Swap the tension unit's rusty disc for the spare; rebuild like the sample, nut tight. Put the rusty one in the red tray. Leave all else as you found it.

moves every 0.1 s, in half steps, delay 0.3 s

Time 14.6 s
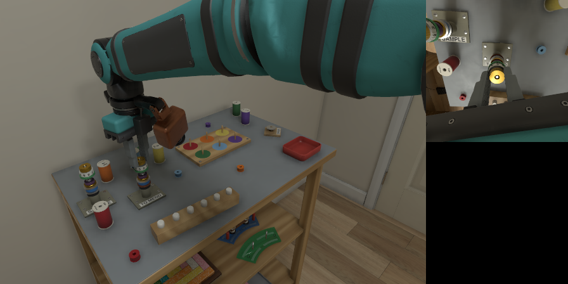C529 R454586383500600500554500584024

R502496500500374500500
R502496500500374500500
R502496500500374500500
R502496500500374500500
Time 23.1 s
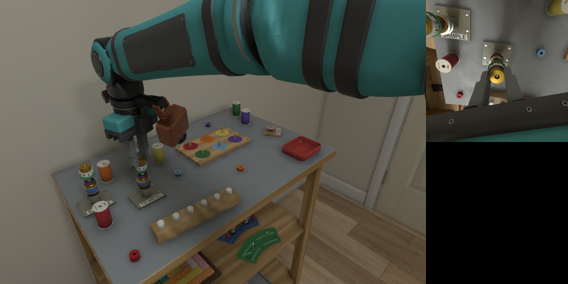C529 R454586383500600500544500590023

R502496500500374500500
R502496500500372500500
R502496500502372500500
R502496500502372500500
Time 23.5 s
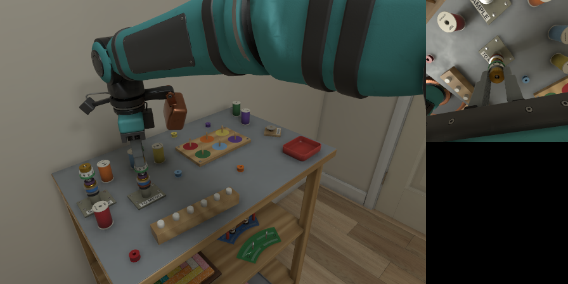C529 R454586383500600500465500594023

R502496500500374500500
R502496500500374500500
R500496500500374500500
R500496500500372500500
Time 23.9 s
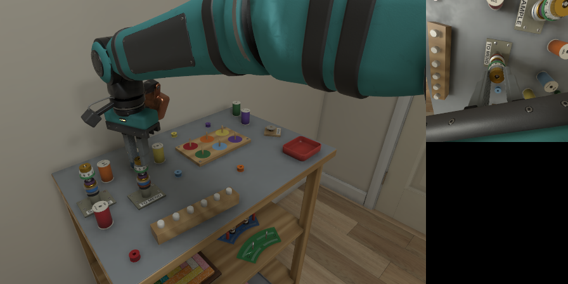C529 R454586383500600500407500537023

R500496500500374500500
R500496500500374500500
R500496500500374500500
R500496500500372500500
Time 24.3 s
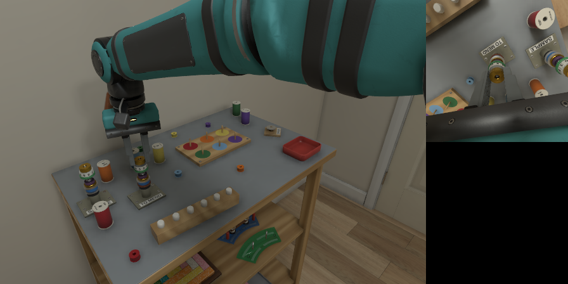C529 R454586383500600500410500457023

R500494500500372500500
R500494500500372500500
R500494500500374500500
R500494500500374500500
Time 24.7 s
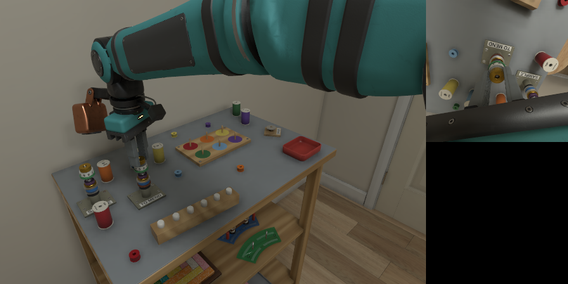C529 R454586383500600500471500404023

R500494500500374500500
R500494500500374500500
R500494500500374500500
R500494500500372500500
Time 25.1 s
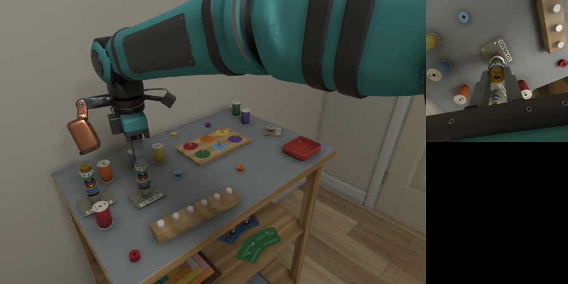C529 R454586383501600500550500414023

R500494500500372500500
R500494500500374500500
R500494500500380500500
R502494500500414500500
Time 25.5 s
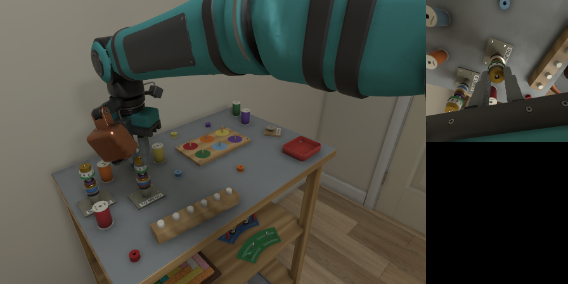C529 R454586383500600500598500479023

hold
hold
hold
R502498500500500500500
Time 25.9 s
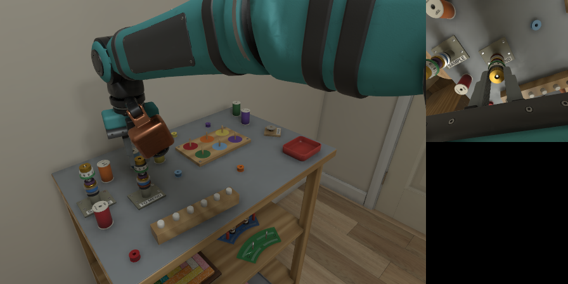C529 R454586383500600500590500544023

hold
hold
hold
R502498500500500500511
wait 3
R502496498500502500500
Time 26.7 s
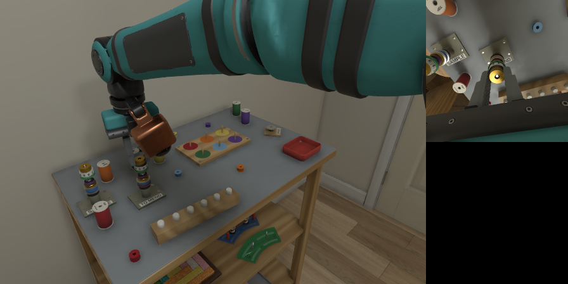C529 R454586383500600500589500546031

R502496498502532500500
R500494498502574500500
R500494498500608500500
R500496500500622500500
R502498500500626500500
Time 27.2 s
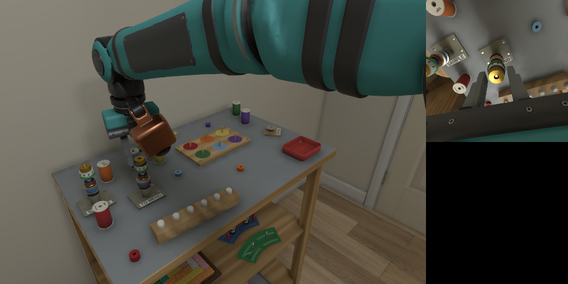C529 R454585383500600500591500541034

R502498498500626502500
R502498498500626502500
R502498498500626502500
R502498500500626500500
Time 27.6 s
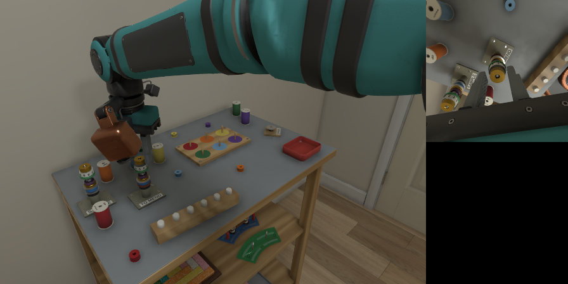C529 R454585383501600500595499468034

R502498500500626500500
R502498498500626500500
R500498498502626502500
R500498498502628500500
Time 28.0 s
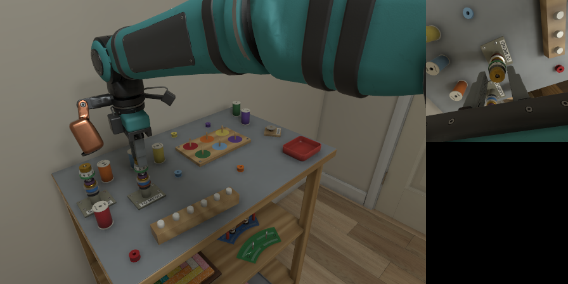C529 R454585383500600500541500409034

R502498498502628500500
R502498498500626500500
R502498498500626502500
R502498500500626502500
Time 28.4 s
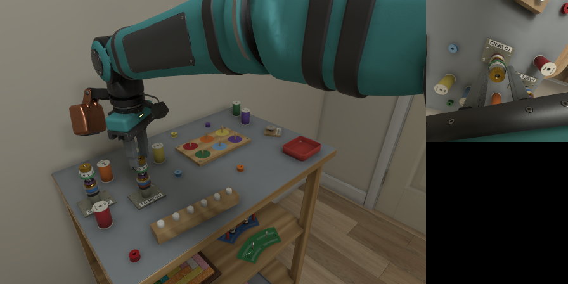C529 R454585383500600500460500408034

R502498500502626500500
R500498498500626500500
R500498498500626500500
R500498498500626500500
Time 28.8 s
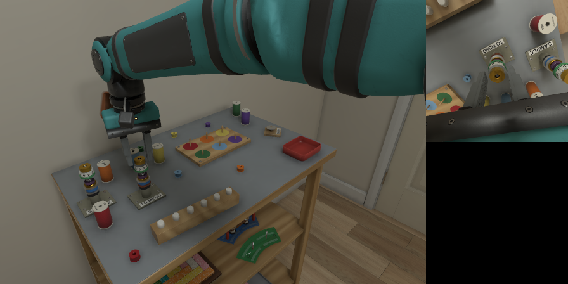C529 R454585383500600500405500467034

R502498500500626500500
R502498498500626500500
R502498498500626500500
R500498498500626500500
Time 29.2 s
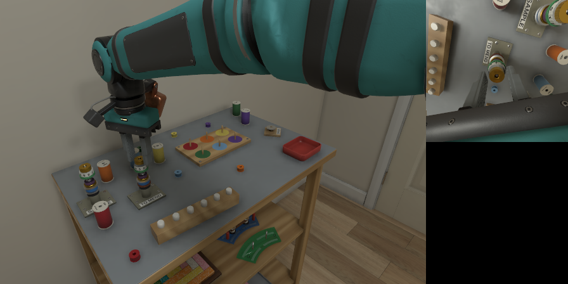C529 R454585383500600500412500547034

R500498500500626500500
R502498500500626500500
R502498500500626500500
R502498498500598500500
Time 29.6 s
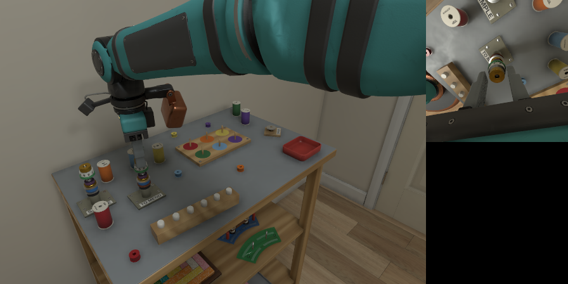C529 R454585383500600500475500597034

R500498498498554500500
hold
R502498500
hold
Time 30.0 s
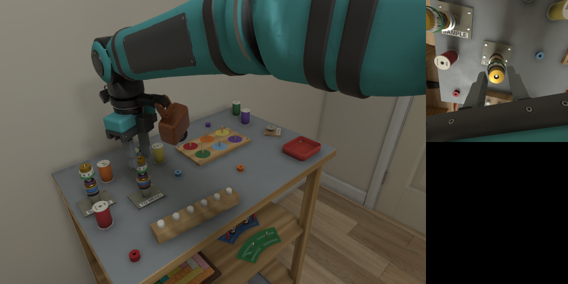C529 R454586383500600501551499586034

R502498498500500500483
hold
hold
hold
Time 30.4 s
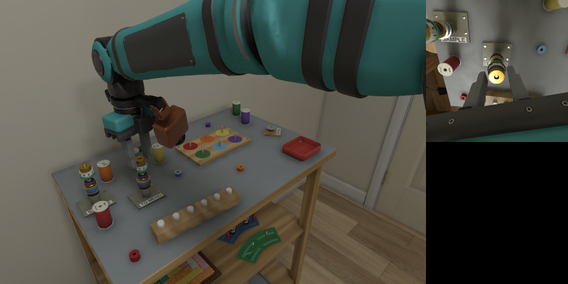C529 R454586383500600500557500582034

hold
R502498500502470500490
R502498500502426500500
R502498500500390500500
R502496500502376500500
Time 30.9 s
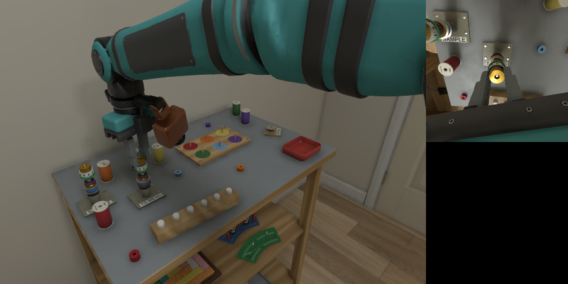C529 R454586383500600500557500582023

R502496500502374500500
R502496500502374500500
R502496500502374500500
R502496500502374500500
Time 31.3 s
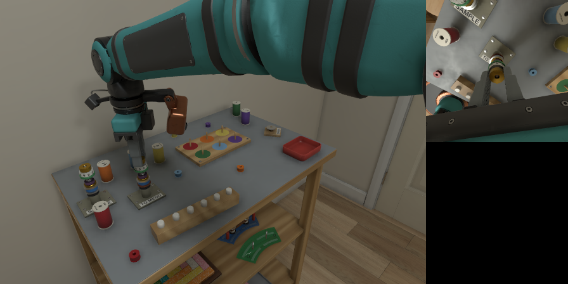C529 R454586383500600500491500600023

R502496500500374500500
R502496500500374500500
R502496500500374500500
R502496500500374500500
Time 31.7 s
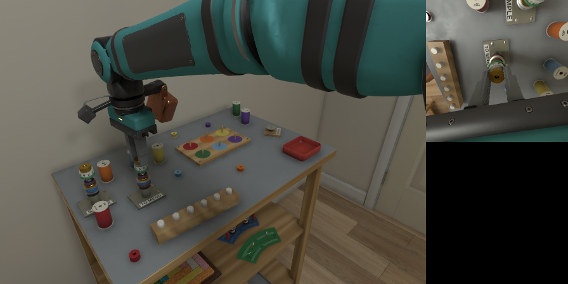C529 R454586383500600500421501561023

R502496500500374500500
R502496500500374500500
R502496500500372500500
R502494500500372500500
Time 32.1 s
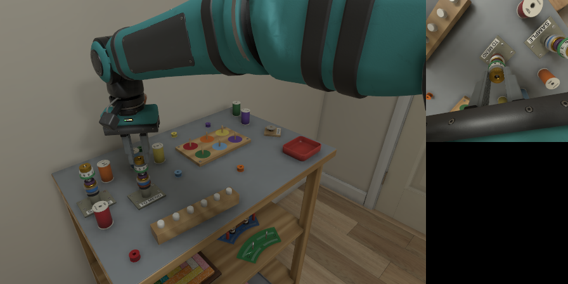C529 R454585383501600500401500483023

R502494500500374500500
R502494500500374500500
R502494500500374500500
R502494500500374500500
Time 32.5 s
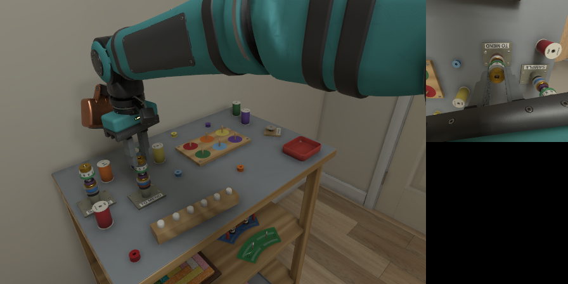C529 R454585383500600500447500415023

R502494500500374500500
R502494500500374500500
R502494500500374500500
R502494500500374500500
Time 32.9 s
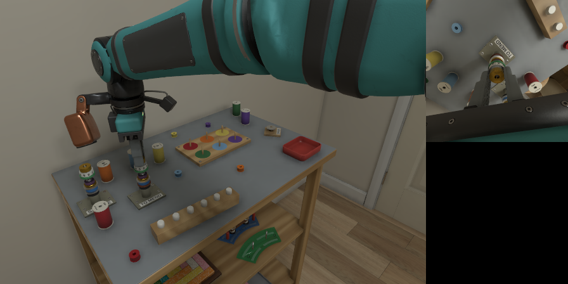C529 R454585383500600500526500403023

R502494500500374500500
R502494500500374500500
R502494500500374500500
R502494500500374500500
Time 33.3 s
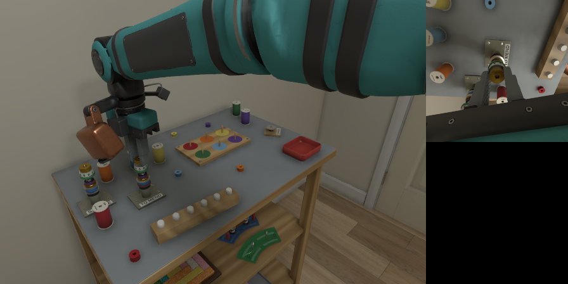C529 R454585383500600500588500453023

R502494500502402500500
R502494500502446500500
hold
hold
